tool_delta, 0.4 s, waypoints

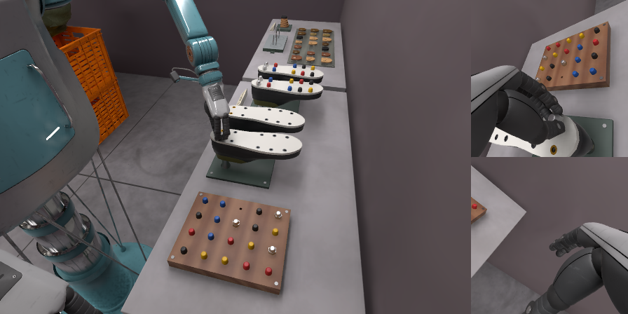R -200 346 96, 0 100 0, 94 0 -34, 96, tips 15 -12 123, 21 106 124, 4 106 125. L -56 465 597, 0 100 0, -46 0 89, 8, tips 15 -34 124, 24 -56 125, 7 -59 125. Base. Camera 586, -1 68 73, 100 1 0

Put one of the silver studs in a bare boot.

R500500500 L500501501500500550492t502482493i497508497m499509496 B500500500
